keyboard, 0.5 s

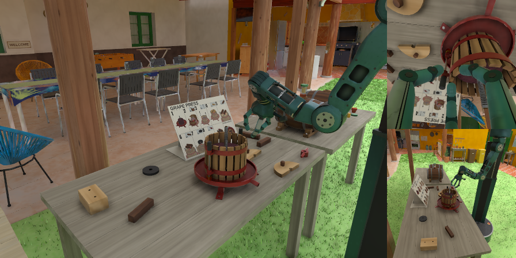R 251 389 1054, -23 93 28, -93 -12 -36, 34, tips 0 -25 152, 22 13 152, -22 13 152. Base. Camera 619, 0 34 94, 100 1 0

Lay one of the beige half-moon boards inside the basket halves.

> d29 f17 w30 k1 e18 j10 x1
